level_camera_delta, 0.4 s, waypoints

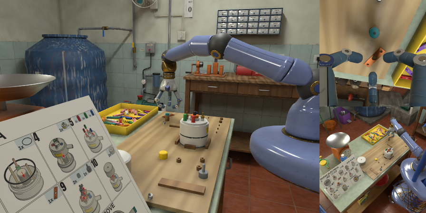R 49 304 1182, 1 100 0, -80 1 60, 44, tips 0 -30 132, 26 15 133, -26 15 132. Base. Camera 371, 0 25 97, 100 -1 0

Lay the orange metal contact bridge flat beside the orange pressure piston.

R493512526500521501499t500500500i500500500m500500500 B500500500
